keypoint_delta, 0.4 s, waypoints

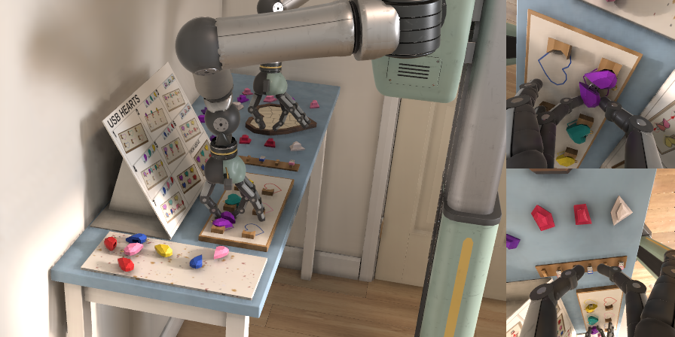R 83 778 1858, 3 99 -15, 97 -7 -22, 18, tips 0 -19 144, 23 102 129, 0 18 146, -23 102 129. L -18 836 1465, 8 100 1, -100 8 -4, 20, tips 0 21 144, 23 -78 145, 0 -17 146, -23 -79 145. Base. Camera 1669, 2 44 90, 100 -5 0

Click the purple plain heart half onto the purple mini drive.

R500500500495500500504500498t500500500i500500500m500500500r500500500 L500502499514498499484500497t500491497i500500500m500518492r500501500 B500500500
